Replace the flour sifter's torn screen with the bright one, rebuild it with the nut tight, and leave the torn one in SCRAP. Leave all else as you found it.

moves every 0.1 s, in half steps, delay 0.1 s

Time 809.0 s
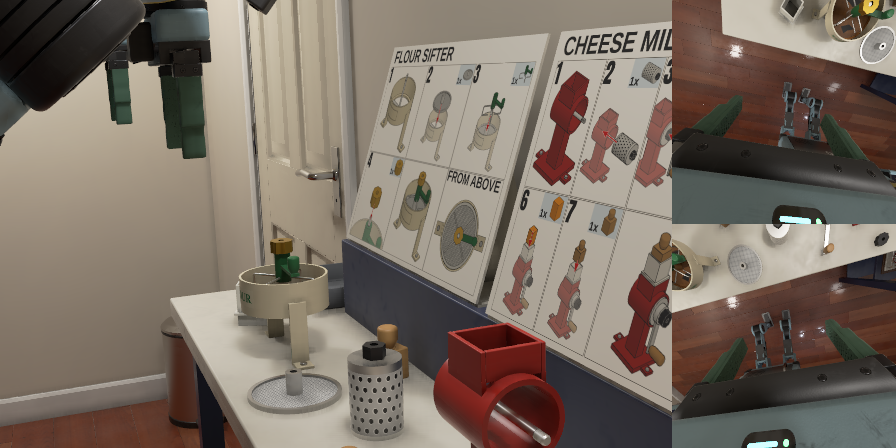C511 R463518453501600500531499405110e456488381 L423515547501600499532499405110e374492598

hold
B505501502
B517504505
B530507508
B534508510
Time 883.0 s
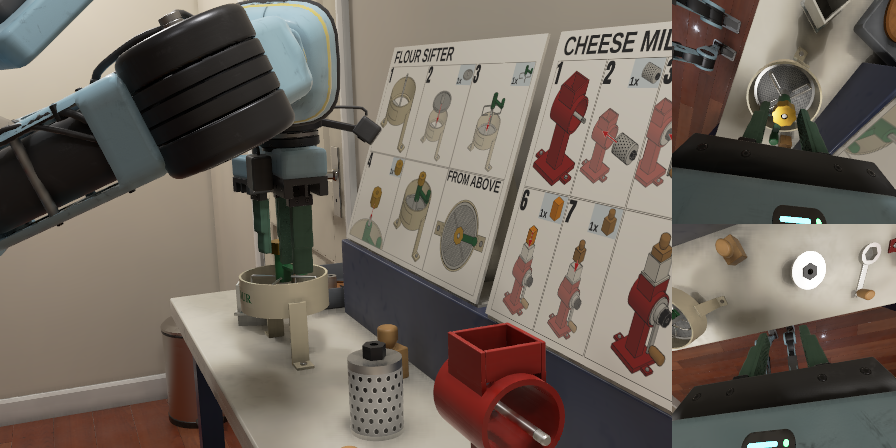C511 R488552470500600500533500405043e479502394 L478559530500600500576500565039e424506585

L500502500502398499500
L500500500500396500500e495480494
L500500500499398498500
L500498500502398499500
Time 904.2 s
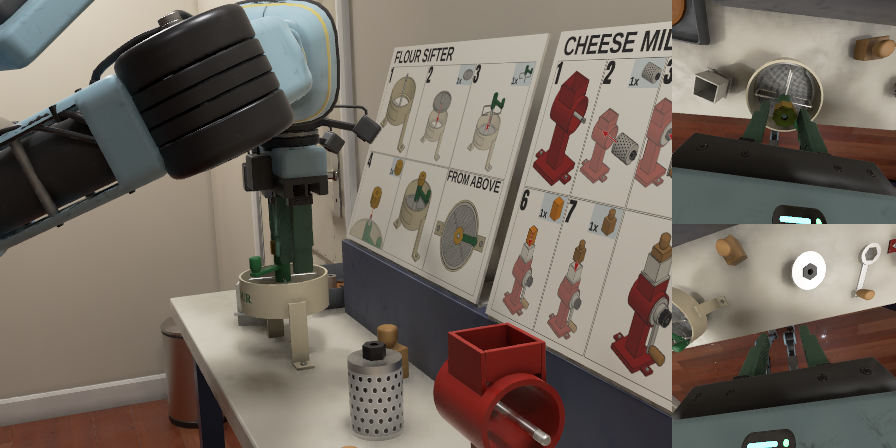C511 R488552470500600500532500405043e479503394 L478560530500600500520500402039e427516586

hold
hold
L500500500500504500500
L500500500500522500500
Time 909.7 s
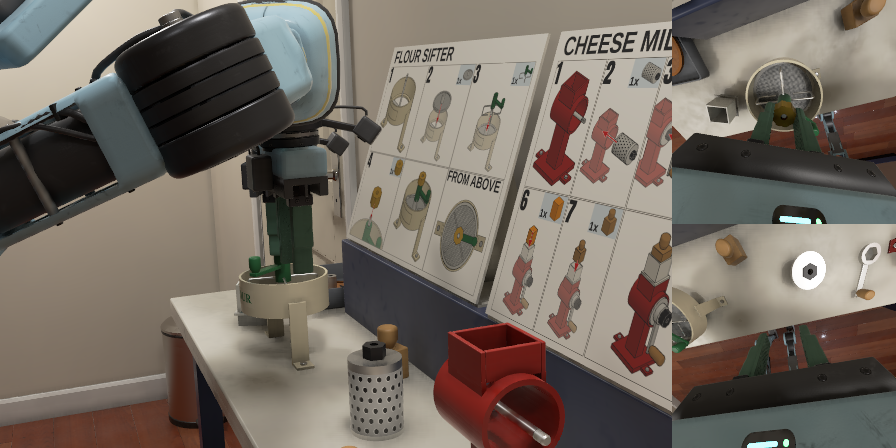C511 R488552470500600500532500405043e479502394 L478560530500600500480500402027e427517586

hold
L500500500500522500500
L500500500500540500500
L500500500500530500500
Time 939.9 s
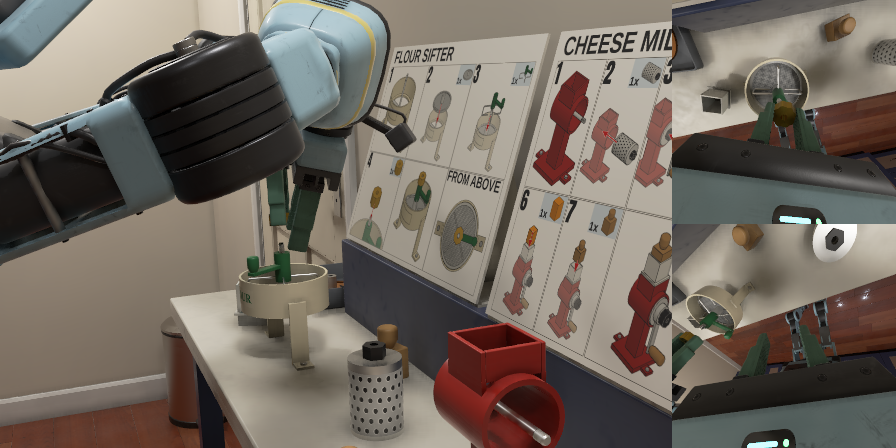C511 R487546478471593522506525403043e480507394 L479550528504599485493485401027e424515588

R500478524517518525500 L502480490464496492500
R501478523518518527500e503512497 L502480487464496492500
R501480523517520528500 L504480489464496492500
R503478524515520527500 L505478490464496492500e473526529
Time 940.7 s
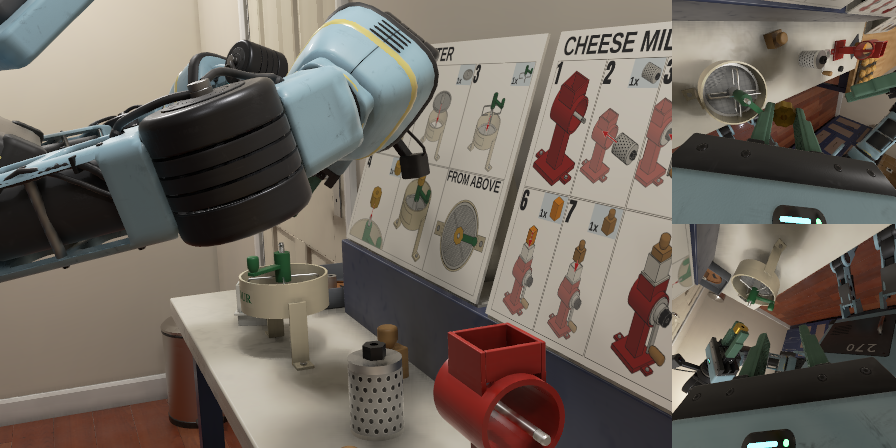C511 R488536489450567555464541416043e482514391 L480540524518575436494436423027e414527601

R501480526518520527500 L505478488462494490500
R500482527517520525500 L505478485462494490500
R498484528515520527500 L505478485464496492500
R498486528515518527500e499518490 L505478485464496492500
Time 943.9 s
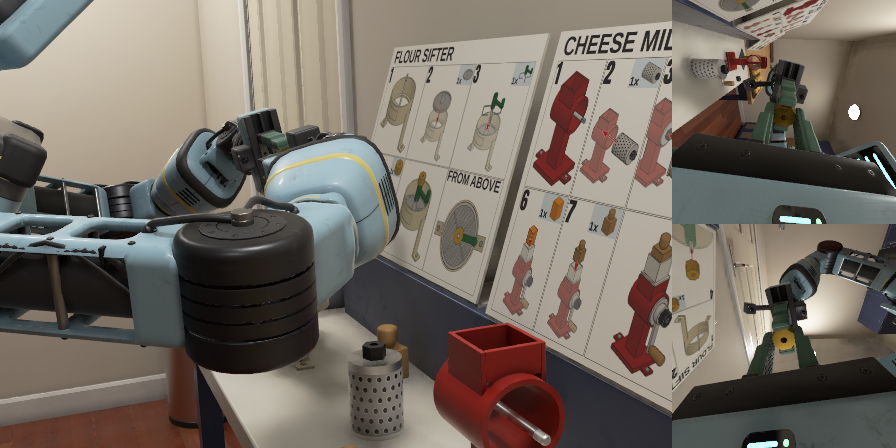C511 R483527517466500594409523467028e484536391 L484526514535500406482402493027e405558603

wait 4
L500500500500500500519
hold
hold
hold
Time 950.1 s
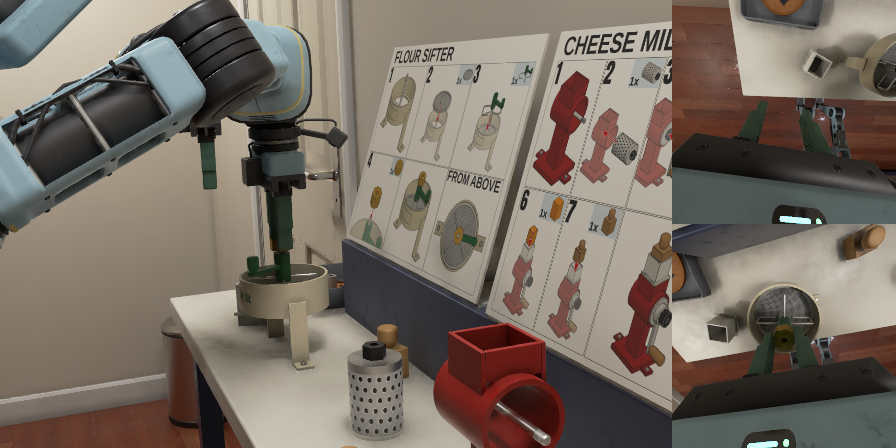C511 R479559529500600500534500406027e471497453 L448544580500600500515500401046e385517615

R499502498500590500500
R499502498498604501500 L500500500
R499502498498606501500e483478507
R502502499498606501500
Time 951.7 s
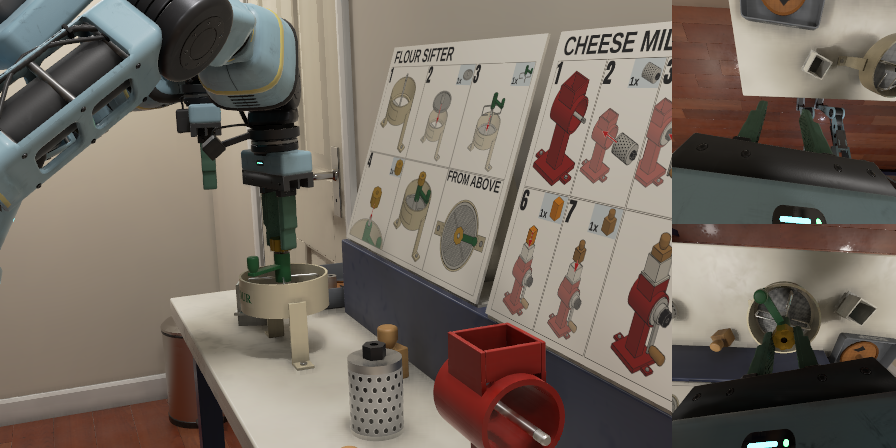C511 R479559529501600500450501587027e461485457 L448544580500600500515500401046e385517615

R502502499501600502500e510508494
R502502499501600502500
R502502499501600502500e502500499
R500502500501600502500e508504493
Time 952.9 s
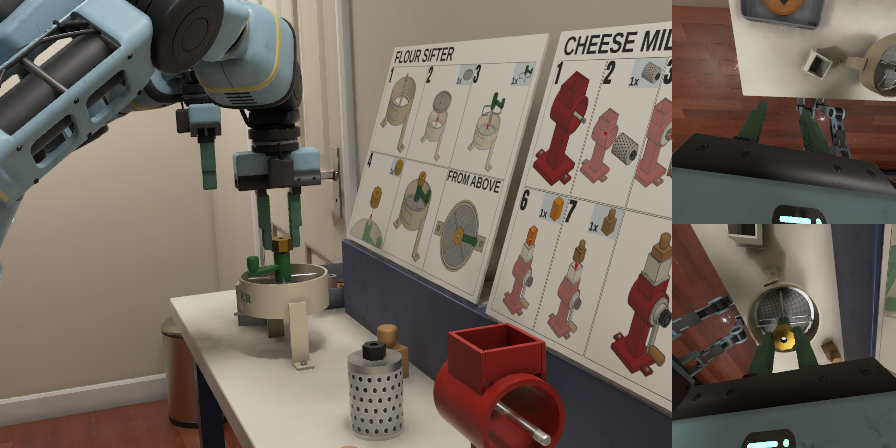C511 R479559529500600499597500524027e459484458 L448544580500600500515500401046e385517615

hold
hold
hold
R498500501503498500500
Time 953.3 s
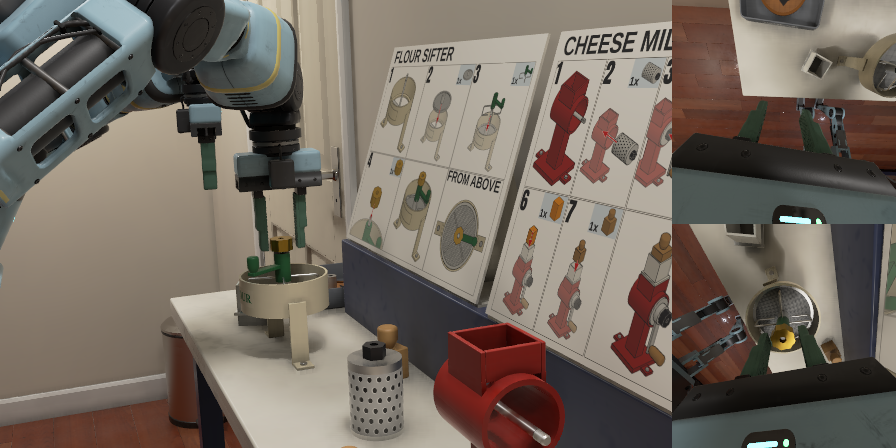C511 R479560529500600499597500524039e459484458 L448544580500600500515500401046e385517615

R498500501501468502500e528522486
R498500501500426500500e547542478
R502500499500404500500
R500500500500398500500
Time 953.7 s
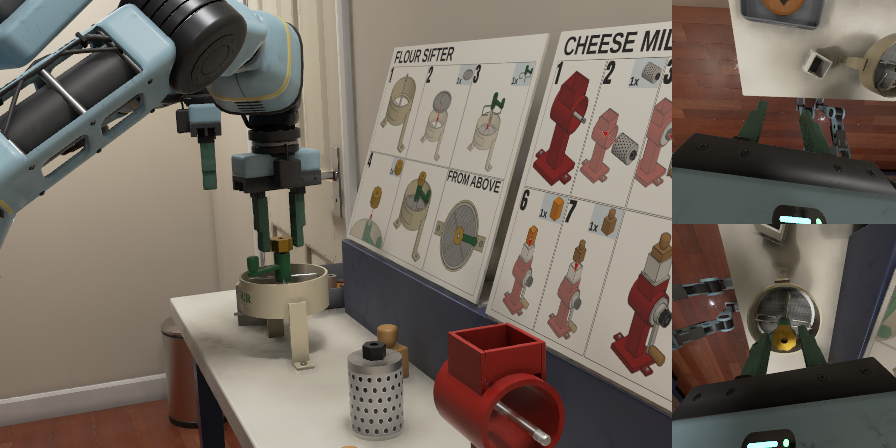C511 R479560529500600500582500557039e464488456 L448544580500600500515500401046e385517615

R498500501502398499500
R498500501502398499500
R500500500499398498500
R500500500499396498500
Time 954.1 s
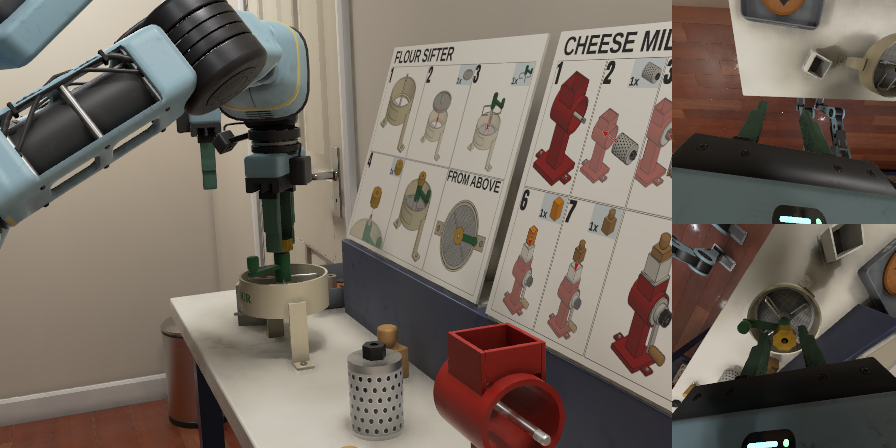C511 R479559529500600500518500598039e469494454 L448544580500600500515500401046e385517615

R500500500500396500500
R500500500500398500500
R500500500502398499500
R500500500502398499500e509514495
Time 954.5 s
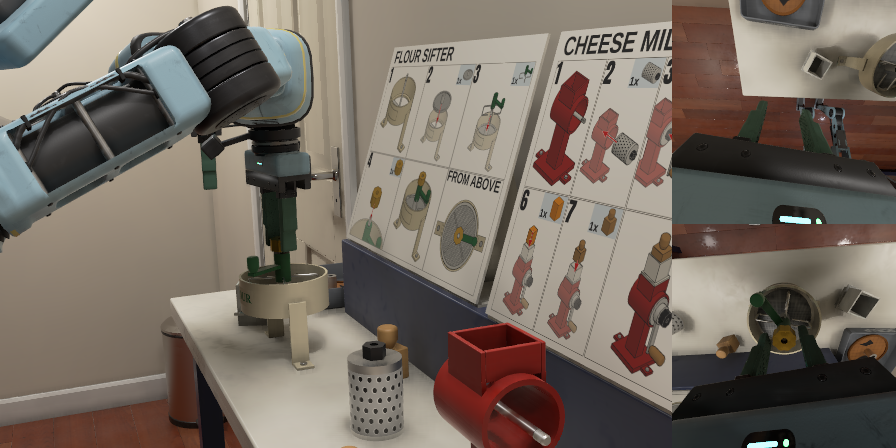C511 R479559529500600500443500582039e472499453 L448544580500600500515500401046e385517615

R500500500500398500500
R497500500500398500500
R500500500500398500500
R500500500500396500500
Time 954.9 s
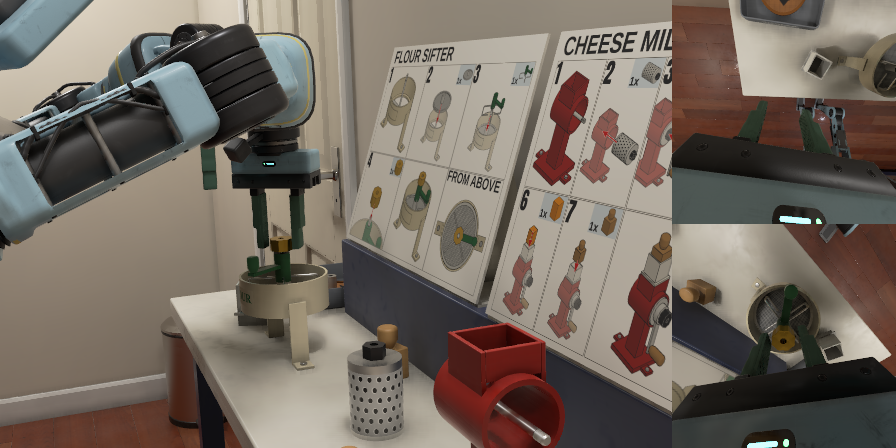C511 R479559529500600500402500518039e474503453 L448544580500600500515500401046e385517615

R500502500500398500500e504512499
R500500500502398499500
R500500500502398499500e504508499
R500500500500398500500e501504502
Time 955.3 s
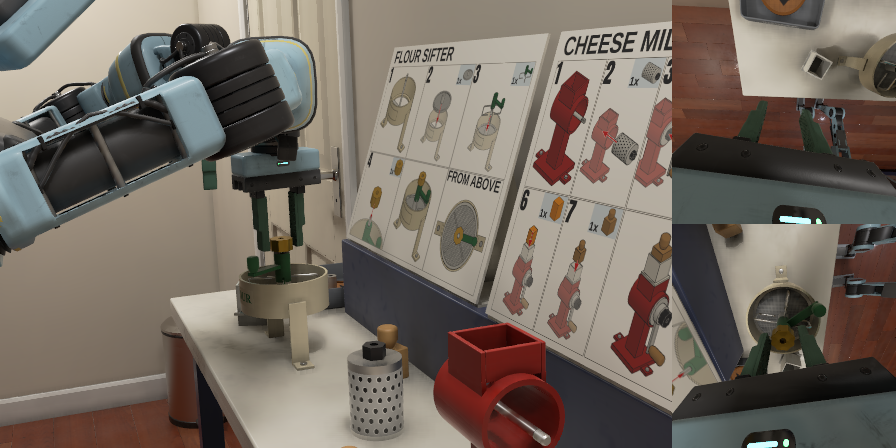C511 R479559529500600500418500443039e476506453 L448544580500600500515500401046e385517615

R500500500500396500500
R500500500500396500500
R500500500500398500500
R500500500500400500500e502506499
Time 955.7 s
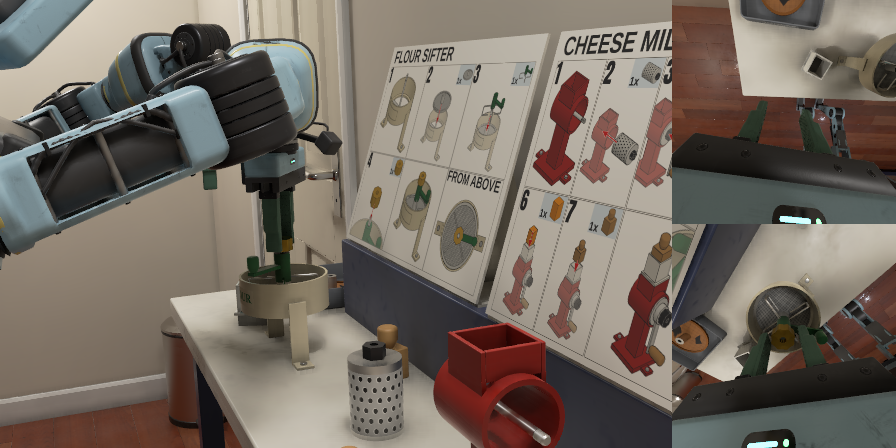C511 R479559529500600500482500402039e476508453 L448544580500600500515500401046e385517615

R500500500502396499500
R500500500502396499500
R500500500500398500500
R500500500500400500500
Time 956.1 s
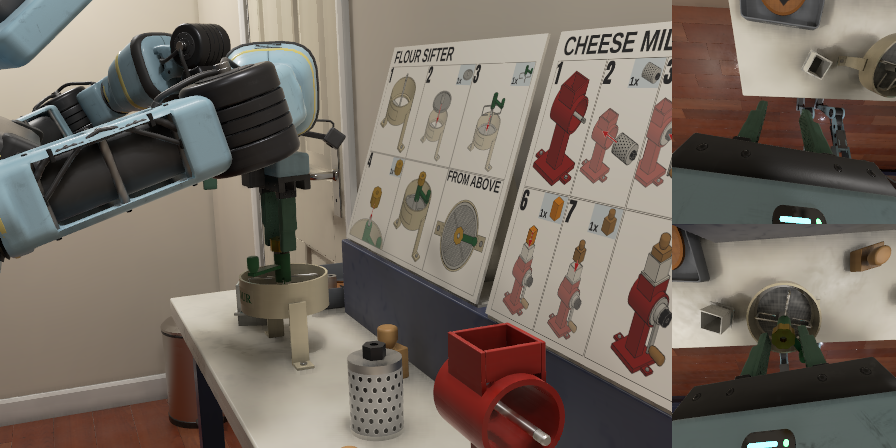C511 R479559529500600500557500418039e477511453 L448544580500600500515500401046e385517615

R500502500500428500500
R500500500500470500500
hold
R498500501499500498461
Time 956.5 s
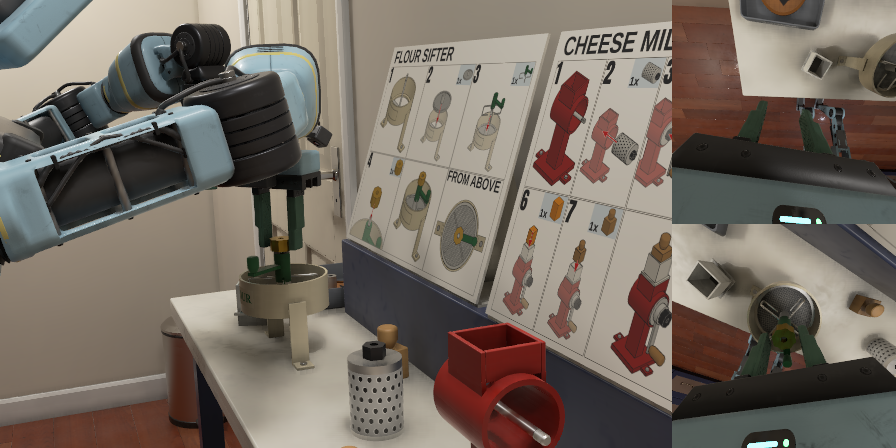C511 R479559529499600500586501449039e478513453 L448544580500600500515500401046e385517615

hold
R500500500
hold
R498500501501502502500
R498500501501534502500
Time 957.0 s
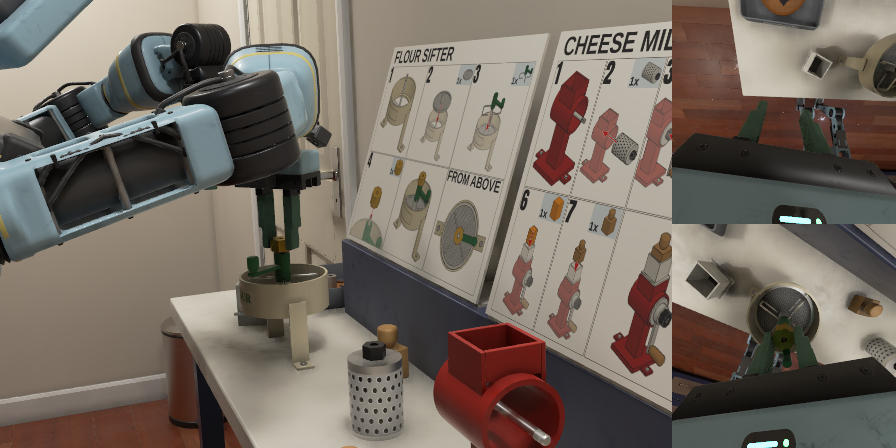C511 R479559529500600499586499449027e477513453 L448544580500600500515500401046e385517615

R498500501500576500500
R498500501500598500500e496484495
R500500500501606502500
R500500500501606502500
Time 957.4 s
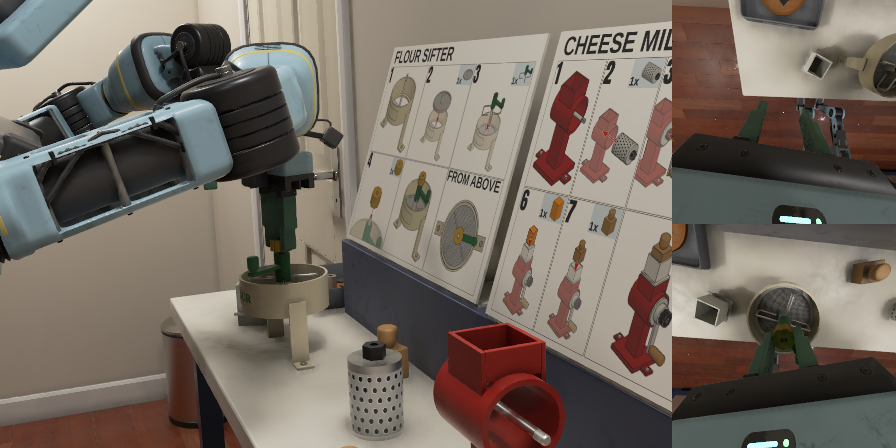C511 R479559529500600500553500415027e477511453 L448544580500600500515500401046e385517615

R500500500500606500500
R500500500500606500500
R499500498501606502500
R499500498500606503500e495482497
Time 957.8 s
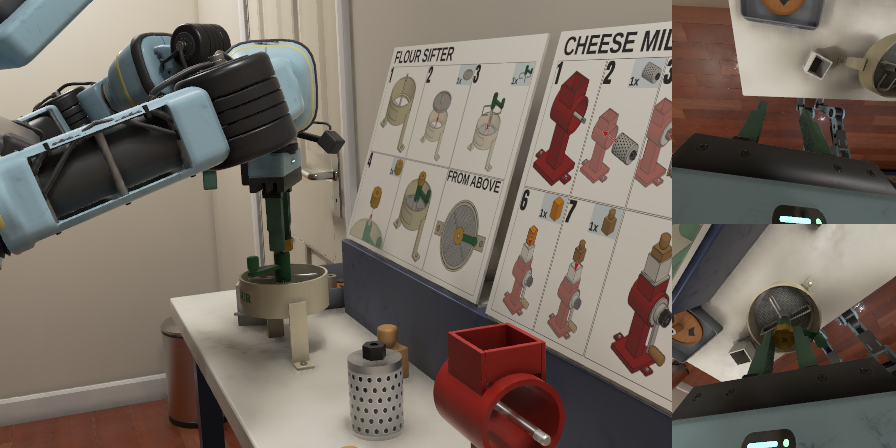C511 R479559529501600500474500403027e476508453 L448544580500600500515500401046e385517615

R500500497500608503500
R500500497500606500500
R500500497498606501500
R500500497500608503500
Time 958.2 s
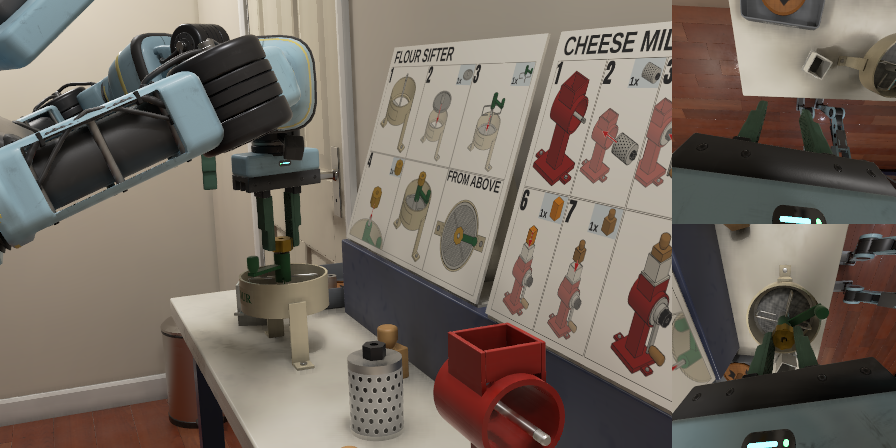C511 R479559530501600500412501452027e475505453 L448544581500600500515500401046e385517615

R499500496498606501500
R499500496498606501500e490478501
R497500497498606501500
R497500497500606503500
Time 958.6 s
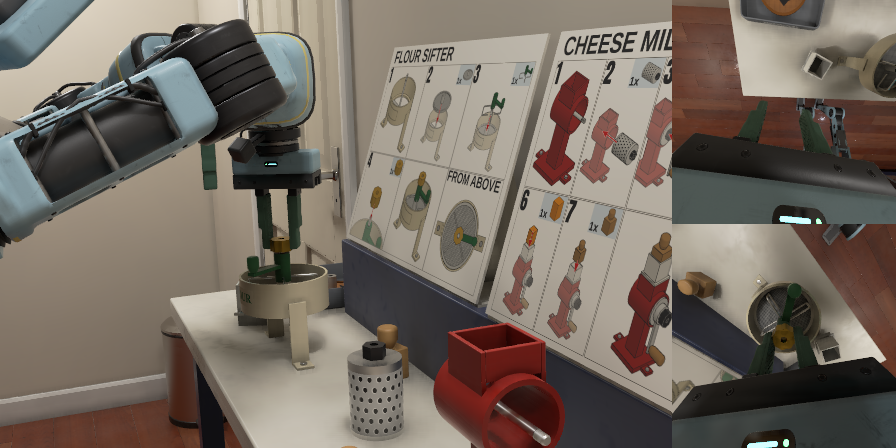C511 R479559530501600500405501531027e473501453 L448544581500600500515500401046e385517615

R497500497500606503500
R497500497500606503500
R497500497500606503500e486476502
R497500497500606503500
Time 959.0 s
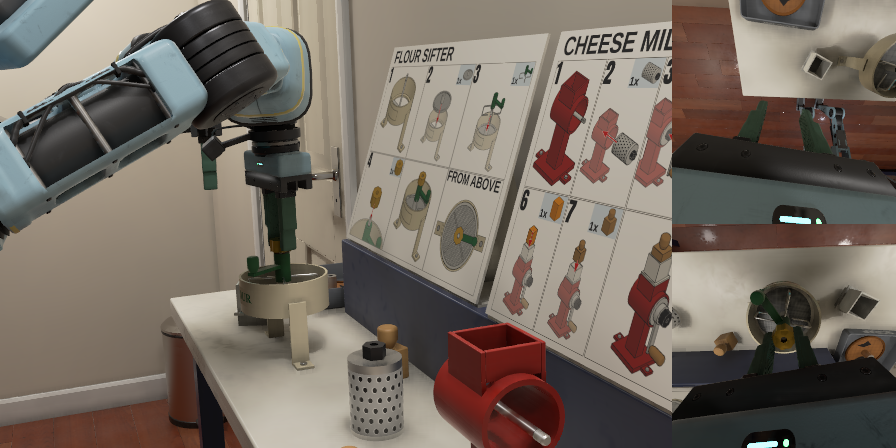C511 R479559530501600500457501591027e471497454 L448544580500600500515500401046e385517615

R497500497501606502500
R499500498501606502500
R497500500501606502500
R497500500501606502500
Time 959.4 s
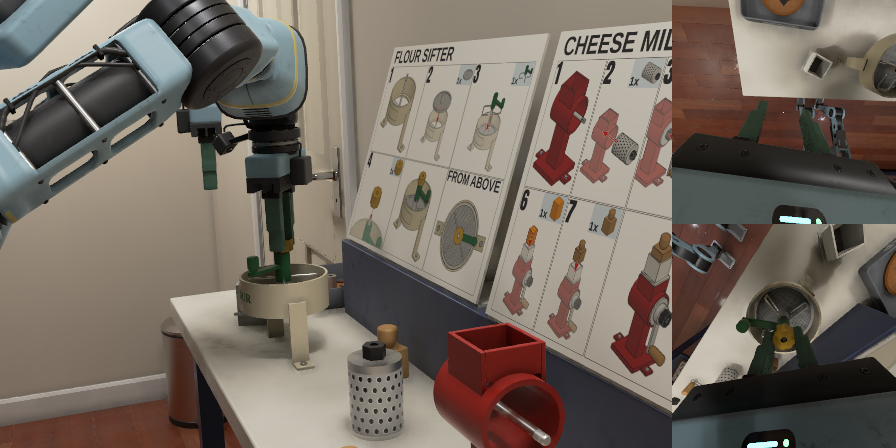C511 R479559529501600499536500593027e467492455 L448544580500600500515500401046e385517615

R497500500501606502500
R500500500501606502500e475474508
R500500500501604502500
R500500500501574502500
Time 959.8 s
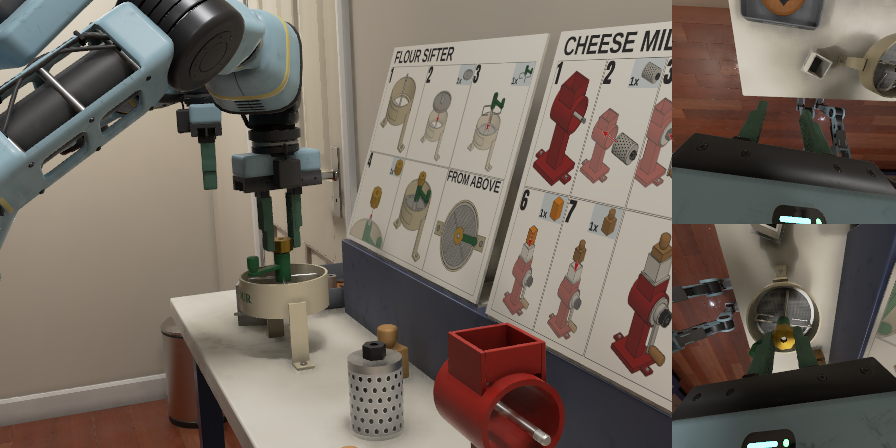C511 R479560529500600499593500538027e463487457 L448544580500600500515500401046e385517615

R500500500503532500500
hold
hold
R501500502500500500512
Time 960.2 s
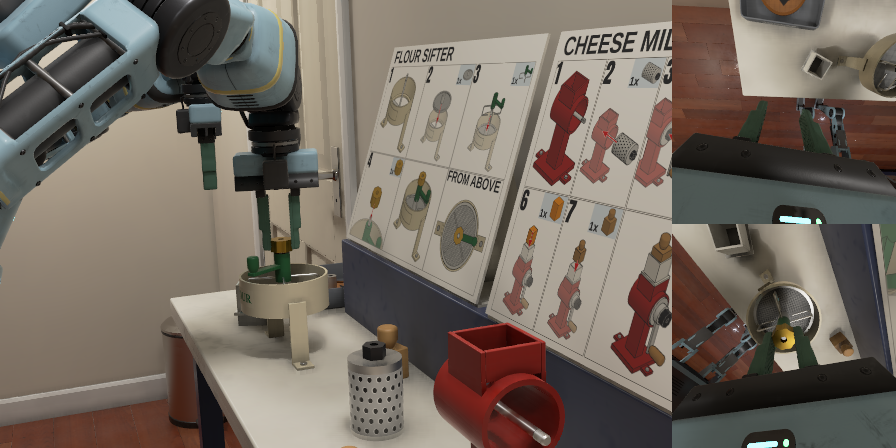C511 R479560529500600500600500505027e460485457 L448544580500600500515500401046e385517615

hold
hold
hold
R500500500503498500500
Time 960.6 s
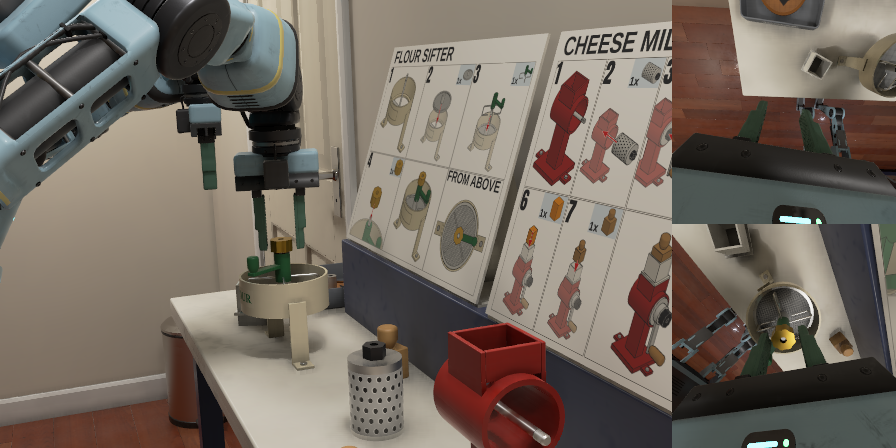C511 R479560529500600499600500505039e460485458 L448544580500600500515500401046e385517615

R500500500500468500500
R499498498500426500500
R500500500500404500500
R500500500500398500500
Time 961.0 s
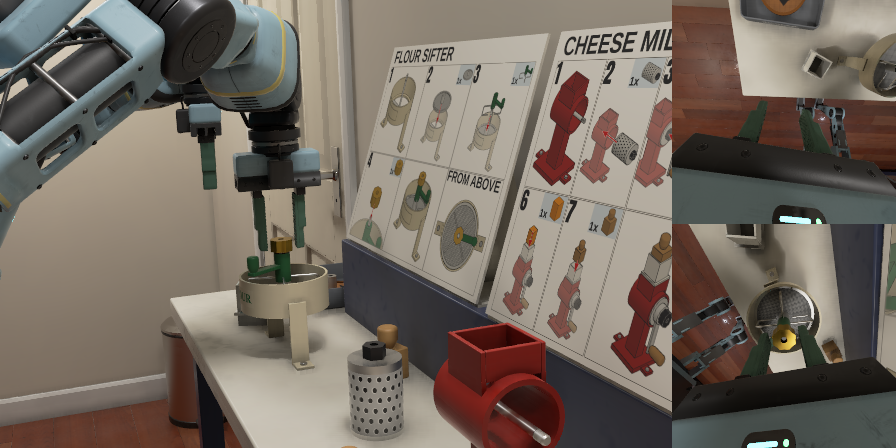C511 R479559529500600500595500532039e462487456 L448544580500600500515500401046e384517615

R500502500500398500500
R500500500502398499500
R500500500502398499500
R500500500500398500500
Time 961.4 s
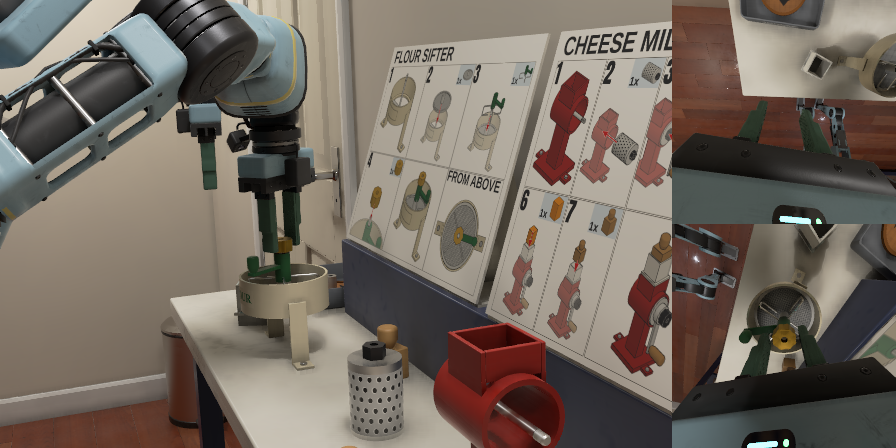C511 R479559529500600500545500589039e467492454 L448544580500600500515500401046e385517615

R500502500499398498500e511520498
R500500500502396499500
R497500500500396500500
R500500500500398500500
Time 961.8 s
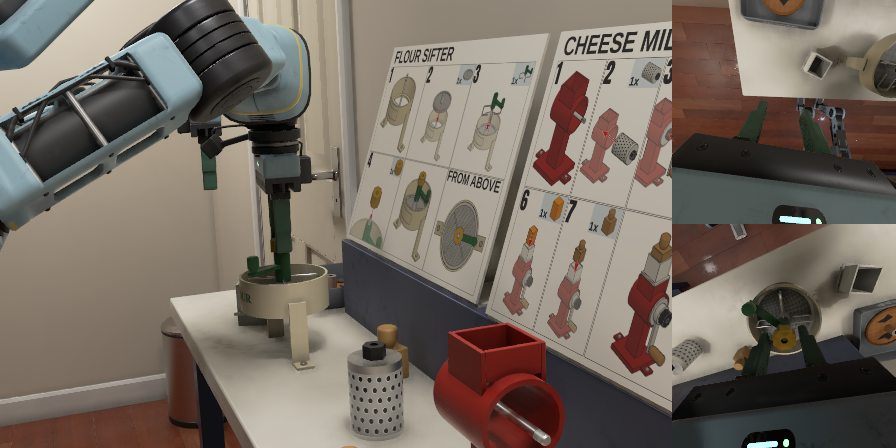C511 R479560529500600500469500595039e471497453 L448544580500600500515500401046e385517615

R500502500502398499500e509512498
R500500500502398499500
R500500500500398500500
R500500500500398500500
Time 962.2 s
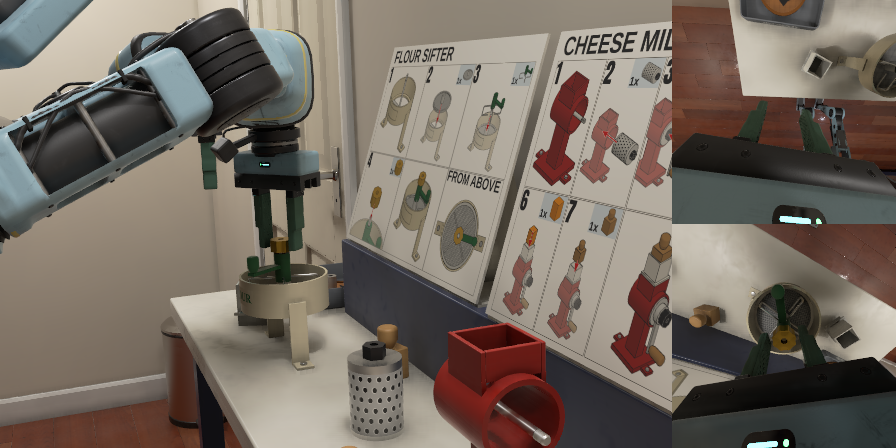C511 R479559529500600500411500545039e473500453 L448544580500600500515500401046e385517615

R500500500500398500500
R500500500502398499500
R500500500502396499500
R500500500500396500500e503510500
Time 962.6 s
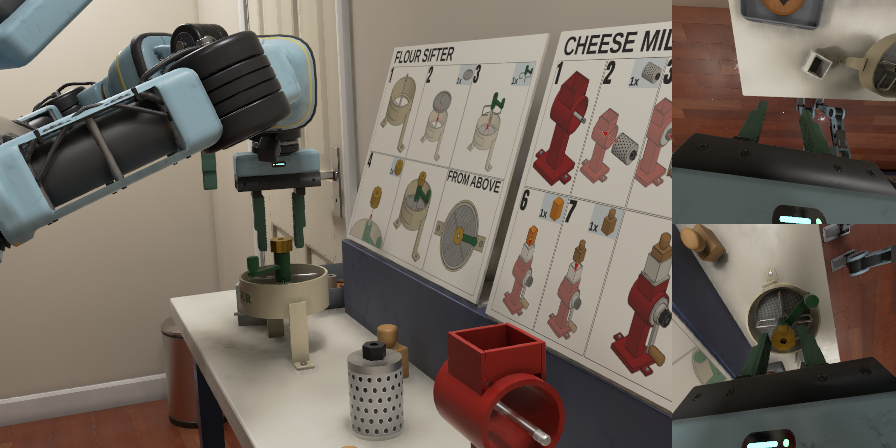C511 R479559529500600500405500469039e475505453 L448544580500600500515500401046e385517615

R500502500500398500500
R498500501502398499500
R500500500502398499500
R500500500500398500500
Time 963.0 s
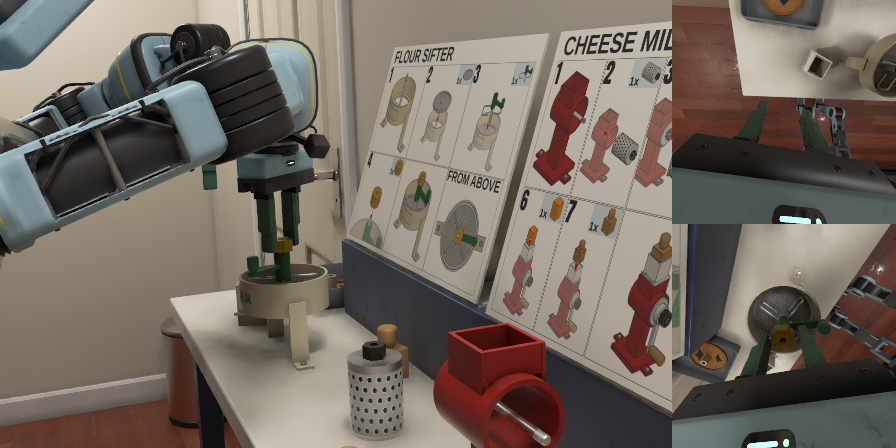C511 R479559529500600500455500411039e476508453 L448544580500600500515500401046e385517615

R500500500499398498500
R500500500499398498500e500504500
R500500500500396500500
R500500500500400500500
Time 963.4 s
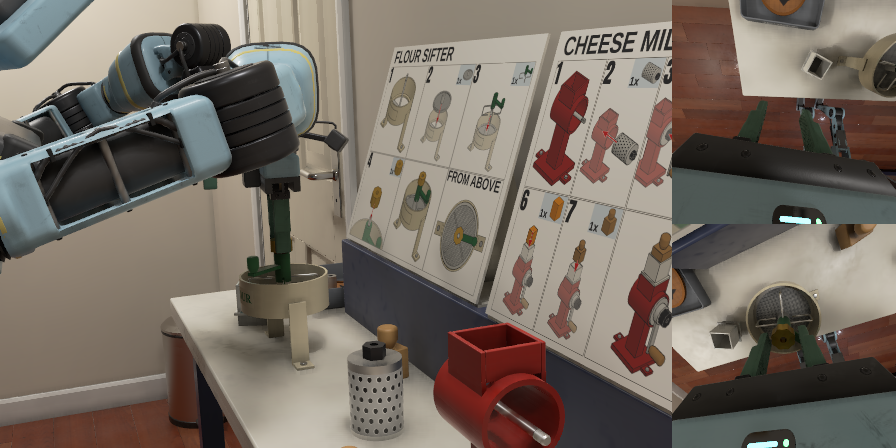C511 R479560529500600500532500405039e477510453 L448544580500600500515500401046e385517615

R500502500500430500500
R500500500500470500500
hold
R500500500500500500461
